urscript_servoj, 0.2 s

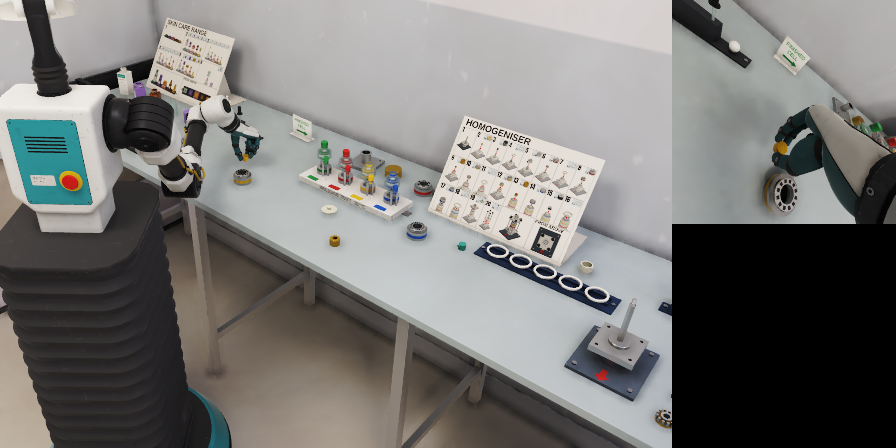R joints 35 0 72 -26 -79 44, 604 -300 59, 0 0 -100, 71 -71 0, 16, tips 15 30 125, 24 60 126, 7 62 125, -10 40 63, -21 40 56. Torso joints 391. Base. Camera -1261 -579 1017, 84 -1 -55, 0 -100 2
servoj([0.6091, -0.0019, 1.2560, -0.4481, -1.3753, 0.7665])
rq_move(212)
set_thumb([0.015, 0.030, 0.125])
set_index([0.024, 0.060, 0.126])
set_middle([0.007, 0.062, 0.125])
set_ring([-0.010, 0.040, 0.063])
set_little([-0.021, 0.040, 0.056])
set_torso([0.391])
set_base([0.000, 0.000, 0.0000])

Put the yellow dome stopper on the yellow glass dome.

servoj([0.5194, 0.1427, 1.4766, -0.2952, -1.4925, 0.6946])
rq_move(252)
set_thumb([0.015, 0.036, 0.123])
set_index([0.023, 0.058, 0.125])
set_middle([0.007, 0.059, 0.124])
set_ring([-0.010, 0.041, 0.062])
set_little([-0.021, 0.040, 0.055])
set_base([0.000, 0.000, 0.0002])
